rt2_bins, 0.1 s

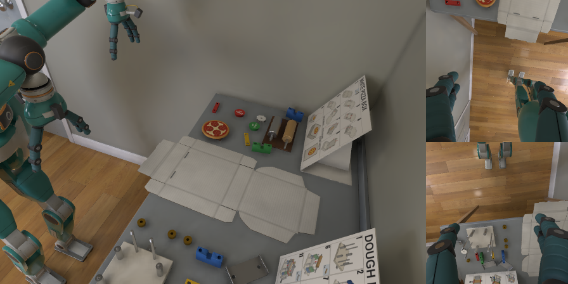R 440 0 301, 0 0 -100, 0 100 0, 126, tips 0 -75 146, 12 74 147, -12 74 147. L 319 428 360, 6 0 -100, 15 -99 1, 126, tips 0 75 145, 12 -74 147, -12 -74 147. Base. Camera 949 -316 798, -25 69 -68, 91 40 7

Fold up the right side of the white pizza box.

0 128 128 128 128 128 128 0 128 128 128 128 128 128 128 128 128 130 132 126 126 126 132 0 128 128 128 128 128 128 128 128 128 128 128 128
